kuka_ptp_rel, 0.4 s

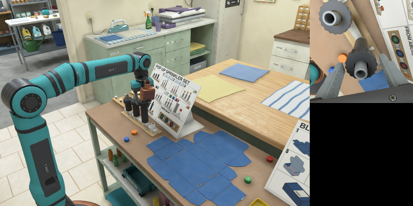R joints 14 -2 100 0 83 115, 615 -140 166, 0 0 -100, 77 -64 0, 63. Base. Camera -327 -784 793, 74 45 -49, 50 -87 -4

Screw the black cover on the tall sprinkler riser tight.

PTP_REL {A1 0.17, A2 -0.04, A3 0.05, A4 0.38, A5 -0.08, A6 -46.04}
